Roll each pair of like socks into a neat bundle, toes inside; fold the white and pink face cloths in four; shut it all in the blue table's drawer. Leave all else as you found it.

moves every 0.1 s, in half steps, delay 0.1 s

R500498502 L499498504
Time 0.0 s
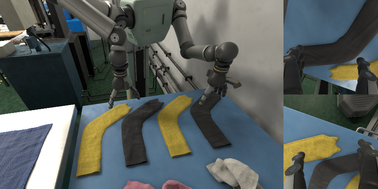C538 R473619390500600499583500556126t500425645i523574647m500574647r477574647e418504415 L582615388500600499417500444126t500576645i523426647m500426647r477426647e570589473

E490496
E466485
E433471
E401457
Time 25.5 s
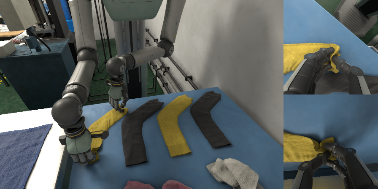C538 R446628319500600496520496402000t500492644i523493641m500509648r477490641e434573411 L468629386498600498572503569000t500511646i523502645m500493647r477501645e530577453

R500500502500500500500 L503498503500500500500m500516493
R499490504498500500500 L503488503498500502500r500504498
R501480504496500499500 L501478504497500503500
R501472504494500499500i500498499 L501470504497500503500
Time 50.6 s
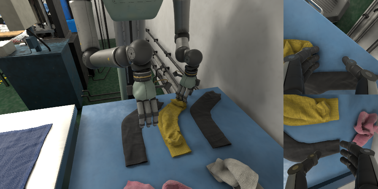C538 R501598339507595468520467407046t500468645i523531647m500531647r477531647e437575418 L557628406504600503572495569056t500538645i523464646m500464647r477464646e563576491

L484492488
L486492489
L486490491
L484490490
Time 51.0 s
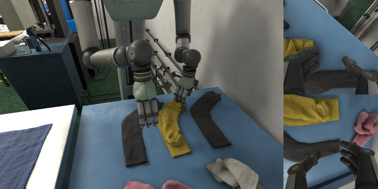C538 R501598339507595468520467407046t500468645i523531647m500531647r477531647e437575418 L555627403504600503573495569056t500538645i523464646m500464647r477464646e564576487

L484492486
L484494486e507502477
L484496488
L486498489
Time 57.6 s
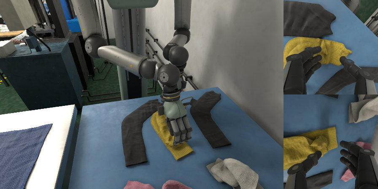C538 R530617333515590459531456415046t500468645i523531647m500531647r477531647e447557410 L534619386500600501572499569039t500528644i523471646m500472646r477471646e555567471

R497520503 L489524496
R497520503 L493526496t500503501
R499522506 L493526496
R499520504 L493524496
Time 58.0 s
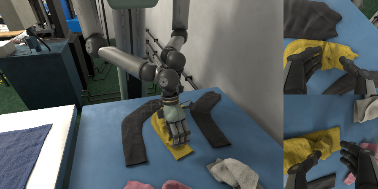C538 R530622334515590459531456415046t500468645i523531647m500531647r477531647e448557410 L532625385500600501572499569043t500531645i523470646m500470647r477470647e550567470

R498512502 L496514499
L498506502
Rt500499500
hold
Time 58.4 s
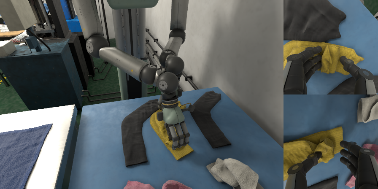C538 R530624334515590459531456415046t500468645i523531647m500531647r477531647e448557410 L531628384500600501572499569044t500532645i523470646m500470647r477470647e549567470

hold
R500500502t500501500i500499500m500499500r500499500 Lt500499500m500501500r500501500
R500502502t500504500i500495500m500496500r500496500 Lt500495500i500504500m500504500r500504500
Rt500505500m500495500r500495500 Lm500505500r500505500
R500502502t500505500i500495500m500495500r500495500 Lt500495500i500504500m500505500r500505500
R500502502t500505500i500495500m500495500r500495500 Lt500495500i500504500m500505500r500505500
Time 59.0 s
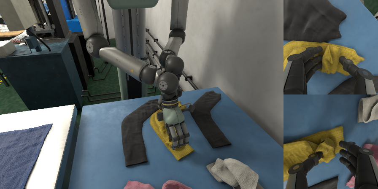C538 R530625334515590459531457415038t500472645i523527647m500528647r477527647e448557410 L531627384500600501572499569037t500528645i523473646m500474647r477474647e549567470

R498502502t500505500i500495500m500495500r500495500 Lt500495500i500504500m500505500r500505500
R498502502t500505500i500495500m500495500r500495500 Lt500495500i500504500m500505500r500505500
R497504503t500504500i500495500m500495500r500495500 Lt500495500i500504500m500505500r500505500
Rt500504500i500495500m500495500r500495500 Lt500495500i500504500m500505500r500505500
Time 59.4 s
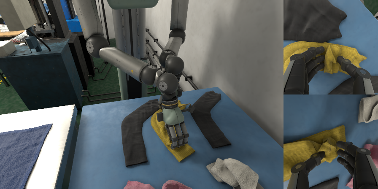C538 R530626334515590459531456415027t500478645i523522647m500522647r477522647e448557411 L531627384500600501572499569027t500523645i523477646m500479647r477479647e549567470

R500502502t500504501i500495500m500495500r500495500 L500500502t500495500i500504500m500505500r500505500
R500502502t500504501i500495500m500495500r500495500 Lt500495500i500504500m500505500r500505500
R500502502t500504501i500494500m500495500r500495500 Lt500495500i500504500m500505500r500505500
Rt500504500i500494500m500495500r500495500 L498500500t500495500i500504500m500505500r500505500
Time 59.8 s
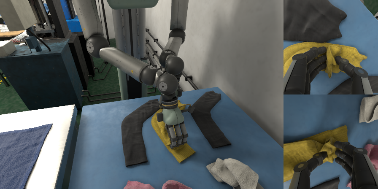C538 R530626334515590459531456415016t500484645i523516647m500517647r477516647e448557411 L531628384500600501572499569016t500518645i523481646m500484647r477485647e549567471

R498502502t500504500i500494500m500495500r500495500 Lt500495500i500504500m500505500r500505500
R500504502m500495500r500495500 Lt500495500i500504500m500504500
Rt500507497i500495498m500496498r500496498 Li500505500
Rt500515493i500491496m500491496r500492496 Li500505500
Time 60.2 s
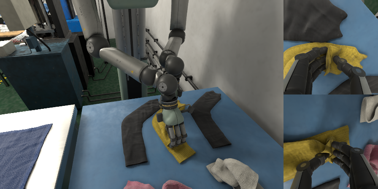C538 R530627335515590459531456415005t500489644i523510647m500512647r477511647e448557411 L531628384500600501572499569007t500514645i523485646m500489647r477489647e549567470

R498500500t500517492i500490496m500490496r500491496 Li500502500
Rt500513494i500493497m500492497r500494498 Lt500491496i500503498m500505498r500505498
Rt500510496i500497499m500492498r500498500 Lt500485493i500506497m500509497r500508497
R500498502t500507497i500499500m500492498
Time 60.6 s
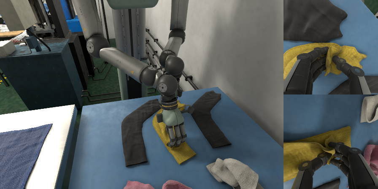C538 R529627334515590459531456415000t500494642i523503644m500512646r477503643e448557411 L531628384500600501572499569004t500511645i523488646m500490647r477492646e549567470

Rt500505498i500501501m500493498r500502501 Lt500490496i500503499m500507498r500504499
R500492502498502500500t500502499i500502501m500494498r500503501 L499494504t500493497i500501500m500506498r500501500
R500482500498504500500t500501500i500502501m500495499r500503502 L501484506500498502500t500495498r500499500
R500472498500504500500t500499500i500502501m500496499r500503502 L503476507500496502500t500496498i500499500m500505498r500499500
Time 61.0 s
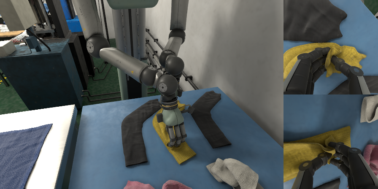C538 R530626334515590458530456415000t500494643i523504645m500512647r477505644e448557411 L531627385500600501572499569002t500509644i523491645m500489647r477495645e549567471

R498468498500506500500i500502501m500497499 L505474507500494500500t500497499i500499501r500499501
R498470498500506500500t500499501i500502501r500502501 L505472507500494498500t500498500i500498501m500504499r500499501
R498472498500506500500t500499501 L507472508498494500500
R498472498500506500500t500499501 L506474511498494502500t500499499
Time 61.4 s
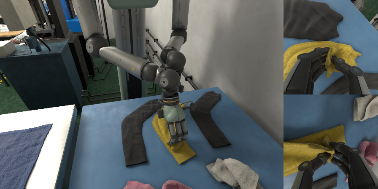C538 R530620333513590458526456414002t500492644i523506646m500511647r477508646e448557410 L532621386500600500569500572003t500509644i523489646m500489647r477494646e553567471

R496474499500506500500 L505476515498494502500t500499499
R494476499500506500500m500499500 L505474515498492502500
R495476497500508500500t500499500i500501500 L507474516497492503500t500499500r500499500
R493476496500508500500r500501500 L507476516497494503500m500503499
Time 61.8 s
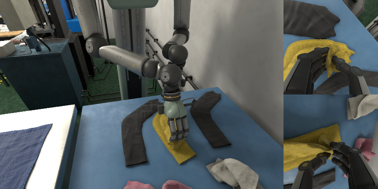C538 R529615333511590457522456413002t500491644i523507646m500511647r477508646e448557409 L534616388499600498565502576003t500510644i523489646m500489647r477493646e556566475

R495476497500506500500 L507476516498494502500t500499500
R494480499500504500500 L505478513498494502500
Rt500499500i500502500
hold
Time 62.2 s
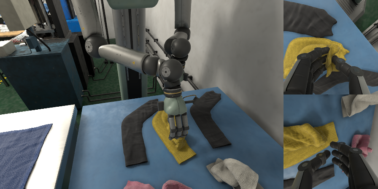C538 R528611332509590457518456412002t500490644i523507646m500510647r477509646e447556408 L535612391497600496562505579003t500510645i523489646m500490647r477493646e558566478

hold
hold
Lt500499500
hold
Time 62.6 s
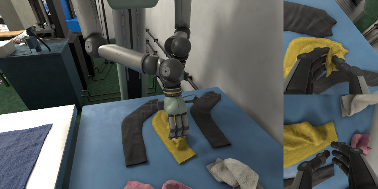C538 R528611332509590457518456412003t500489645i523509646m500510647r477509646e447556408 L535612391497600496562505579004t500511645i523489646m500490647r477493646e558566478

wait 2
R502500502498492500500t500495500i500504500m500504500r500505500
R507502506498482500500t500492500i500508500m500507500r500508500
R507504508498478500500t500489500i500511500m500510500r500511500
R507504508498478500500t500488500i500512500m500511500r500512500
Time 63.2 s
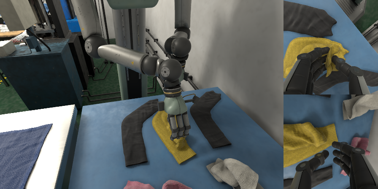C538 R530611333514589457528455415014t500483645i523515646m500516646r477515646e447557409 L535612391497600496562505579004t500511645i523489646m500490647r477493646e558566478

R507506508498478500500t500487500i500512500m500512500r500512500
R509504508498478498500t500488500i500511500m500511500r500511500
R509504506498478498500
R509504506498478500500
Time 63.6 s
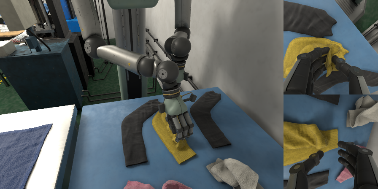C538 R532613334521589459541454421040t500471645i523528646m500528647r477528646e446558411 L535612391497600496562505579004t500511645i523489646m500490647r477493646e558566478

R509504508498478500500
R509508508498480498500
R510522508498488498500
R514536509500496500500
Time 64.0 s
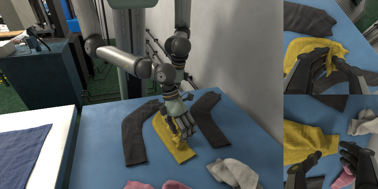C538 R534616335528588462551453428044t500468645i523530646m500530647r477530646e446559412 L535612391497600496562505579004t500511645i523489646m500490647r477493646e558566478

R510546508
R503546507
R499530506
hold
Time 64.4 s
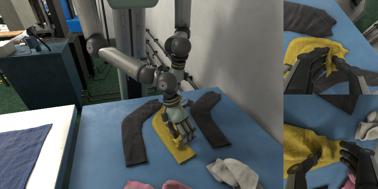C538 R536625336527588462551453428042t500469644i523530646m500530647r477530646e448558412 L535612391497600496562505579004t500511645i523489646m500490647r477493646e558566478

hold
Rt500498501
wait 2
R498502502t500502501i500497501m500496500r500497501
R498504502t500504500i500496500m500495500r500496500
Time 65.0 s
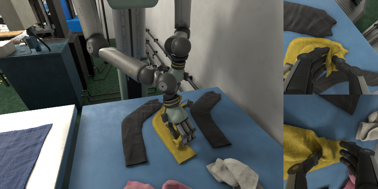C538 R536625336527588462551453428041t500471644i523529646m500529647r477529646e448558412 L535612391497600496562505579004t500511645i523489646m500490647r477493646e558566478

R498504502i500496500r500496500
R500504502t500504501i500495500m500495500r500495500
R500504502t500503501i500495500m500495500r500495500
R497504503t500503501m500495500r500495500
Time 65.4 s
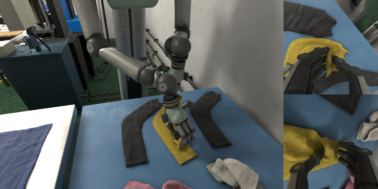C538 R536626337527588462551453428028t500477644i523524646m500523647r477524647e448558412 L535612391497600496562505579004t500511645i523489646m500490647r477493646e558566478

R497504503t500504501i500495500m500495500r500495500
R498504502t500504500i500495500m500495500r500495500
R498504502t500504501m500495500r500495500
R498504502t500503501i500495500m500495500r500495500
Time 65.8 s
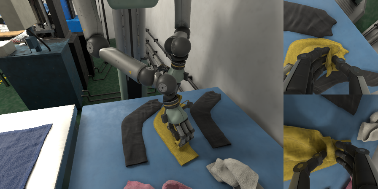C538 R536626337527588462551453428017t500483644i523519646m500518647r477519647e448558412 L535612391497600496562505579004t500511645i523489646m500490647r477493646e558566478

R497504503t500503501i500495500m500495500r500495500
R497504503t500503501m500495500r500495500
R498504502t500503501i500495500m500495500r500495500e497498493
R498504502t500503501i500495500m500495500r500495500
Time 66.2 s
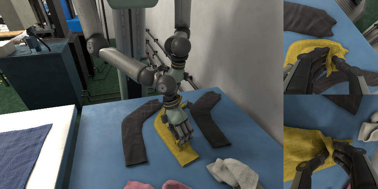C538 R536627337527588462551453428006t500489644i523514646m500512647r477513647e448558412 L535612391497600496562505579004t500511645i523489646m500490647r477493646e558566478

R498504502t500503501i500495500m500495500r500495500
R498506502t500503501i500495500m500494500r500495500
Rt500504501i500495500m500494500r500495500
Rt500504501i500495500m500497499r500495500
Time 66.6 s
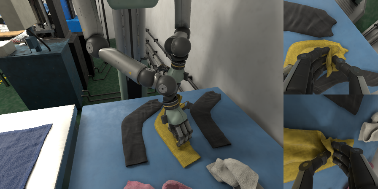C538 R536627337528588462551453428001t500492645i523509647m500511648r477508647e448558411 L535612391497600496562505579004t500511645i523489646m500490647r477493646e558566478

Rt500505500i500495500r500494500
Rt500500499i500495500r500494500
Ri500494500r500494499
Rt500506498i500497499m500491497r500496498
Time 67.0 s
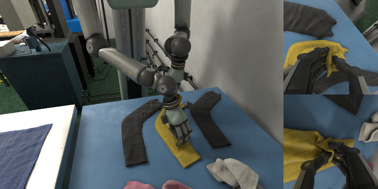C538 R536628337528588462551453428002t500493645i523503647m500513648r477504648e448558411 L535612391497600496562505579004t500511645i523489646m500490647r477493646e558566478

Rt500515493i500494496m500487495r500492495
Rt500523488i500490494m500483493r500488493
R495498503t500524486i500490494m500481492r500488493
R493484503500502500500r500490495 L499496504
R490472500500506500500 L499494506
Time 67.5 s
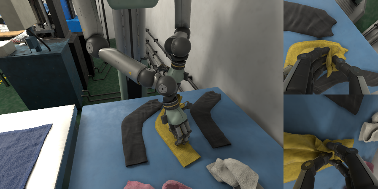C538 R536627337527588462551453428000t500497644i523497643m500515649r477495642e447558412 L535612391497600496562505579004t500511645i523489646m500490647r477493646e558566478

R490466500500508500500r500498499 L497494505
R490464500500506500500i500498499 L497494505
R490464500500506500500 L497494505
R488466499500506500500 L494494507e509498496
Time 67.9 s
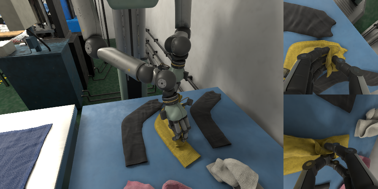C538 R534620337526588460548453426000t500501642i523494641m500517649r477492641e445559412 L535610392497600496562505579004t500511645i523489646m500490647r477493646e559566478

R484468499500508500500t500517489 L490492508498500502500
R480470498500508500500 L488488508
R478472497500506500500 L486486509498500502500
R478472497500506500500 L486486509498500502500
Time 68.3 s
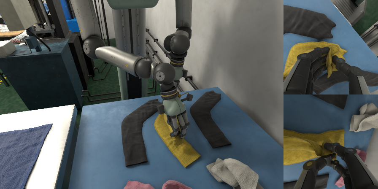C538 R530614336524588459544453423000t500503641i523494641m500518650r477492641e442560413 L533609393496600495562507579004t500511645i523489646m500490647r477492646e561565479

R480472498500506500500 L485488511498500502500
R480470498500506500500 L486488509497500503500
R478470497500508500500 L486488509
R480474498 L488490508498500502500
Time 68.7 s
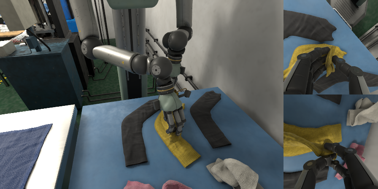C538 R526608335522588458540453421000t500504641i523493641m500518650r477492641e440560414 L530606395494600493561509578003t500511645i523489646m500490647r477492646e561565480

R490486500500504500500 L493494505
hold
Rt500514491
hold
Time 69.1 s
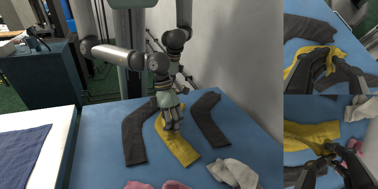C538 R524605335521588458538453420000t500504641i523493641m500518650r477492641e439560414 L529605395494599492561510578003t500511645i523489646m500490647r477492646e562565481

hold
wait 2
Rm500475490
R498498502
R494492499 L494494499
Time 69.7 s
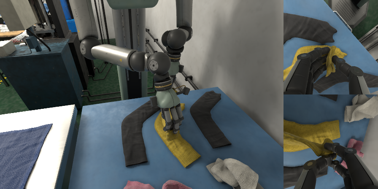C538 R524605335521588458538453420000t500504641i523493641m500518650r477492641e439560414 L529605395494599492561510578003t500511645i523489646m500490647r477492646e561565481

R491484494 L487484493498498502500
R488478489 L482478490495496503500
R486476487 L482476488495496503500
R486482487 L481480486498496502500
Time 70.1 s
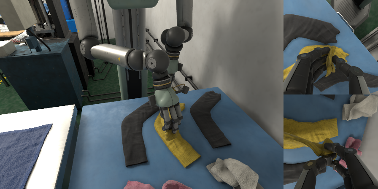C538 R522601332521588458538453420000t500504641i523493641m500518650r477492641e439560414 L526602393492599490560513579003t500511645i523489646m500490647r477492646e562565478

R486490487500498502500 L479488485498496502500
R484496486500496502500 L479496483500496500500
R483500484498496500500 L477502483500494500500
R486506487498496498500 L481506484
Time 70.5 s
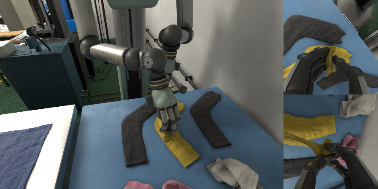C538 R519601329521588458540453421000t500504641i523493641m500518650r477492641e439560414 L522601389492599489557513581003t500511645i523489646m500490647r477492646e561566473

R492512490498494498500 L488512489502498498500
R500518498496494499500 L499518496
R508522500494494499500 L509522498505500497500
R516518501 L518520500505500497500
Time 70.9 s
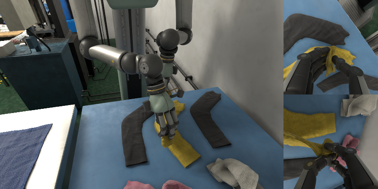C538 R519604327524587457543451424000t500504641i523493641m500518650r477492641e438561414 L521604387494599491556511582003t500511645i523489646m500490647r477492646e559566471

R524514503498498498500 L525514499503500497500
R526512501 L526512501503500497500
R528514502 L526514501
R524514501 L524514501502500498500
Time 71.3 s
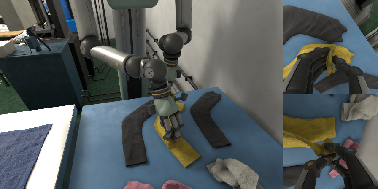C538 R525608327525586457543450425000t500504641i523493641m500518650r477492641e441559412 L527608387496600494556508582003t500511645i523489646m500490647r477492646e558566472

R522516503 L522518503505500497500
R522518503 L520520502
R520518500 L520518500503500497500
R518520502 L518520500
